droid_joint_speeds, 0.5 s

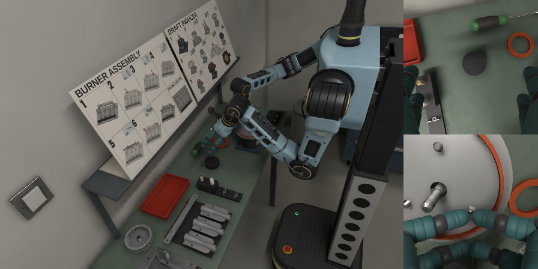R joints 48 18 -68 96 47 -101 29, 431 -43 87, 4 -6 -100, 80 60 0, 1, tips 19 -9 109, 19 9 109, -19 6 108, -19 -7 108. L joints 1 -6 -3 134 0 -106 78, 447 186 185, 48 -12 -87, -25 -97 0, 112, tips 19 66 131, 19 -66 131, -19 -66 131, -19 66 132. Torso joints 782. Base. Camera 49 920 876, 42 -66 -62, -89 -44 -13

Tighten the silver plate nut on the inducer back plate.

[0.24, 0.05, -0.27, -0.01, 0.24, 0.31, -1.92, 0.93, 0.000, -0.003, 0.000, 0.000, 0.000, 0.000, 0.000, 0.008, 0.002, 0.000, -0.006, 0.001, 0.00, 0.00, 0.00, 0.01, 0.00, 0.00, 0.00, 0.00, 0.000, 0.000, 0.000, 0.000, 0.000, 0.000, 0.000, 0.000, 0.000, 0.000, 0.000, 0.000, 0.000, 0.000, 0.000, 0.000]
